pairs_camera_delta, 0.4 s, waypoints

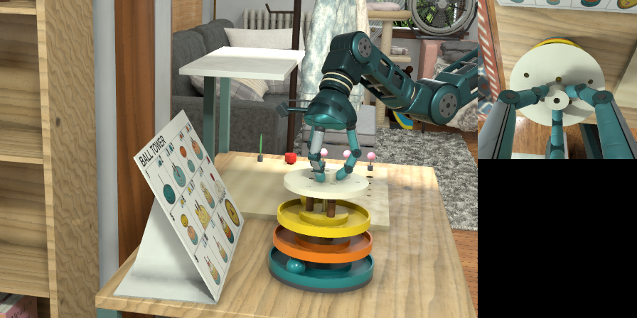R 170 26 1341, -3 97 26, 56 -19 81, 30, tips 0 -24 152, 20 11 152, -21 12 152. Base. Camera 585, 3 -96 -27

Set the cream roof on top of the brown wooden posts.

position x=+1 y=+11 z=+4 grip=-15 thumb thumb_x=+0 thumb_y=+15 thumb_z=-7 index index_x=-17 index_y=-13 index_z=-9 middle middle_x=+17 middle_y=-13 middle_z=-9 | base forward=+0 left=+0 turn_left=+0.0
